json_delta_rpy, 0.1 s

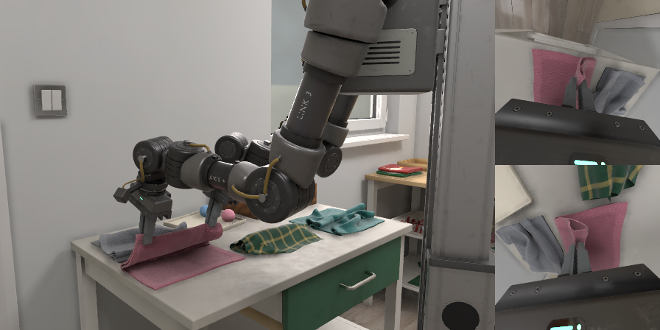R 460 -74 95, 31 -3 -95, -85 44 -29, 4. L 548 100 96, 25 -12 -96, 86 -44 28, 6. Base. Camera 14 900 410, 33 -93 -15, -94 -33 0

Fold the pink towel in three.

{"right": {"position": {"x": -6.9, "y": 3.5, "z": -5.5}, "rotation": {"roll": -0.3, "pitch": -0.1, "yaw": 0.0}, "grip": 0.00}, "left": {"position": {"x": -6.6, "y": 2.8, "z": -5.5}, "grip": 0.07}}
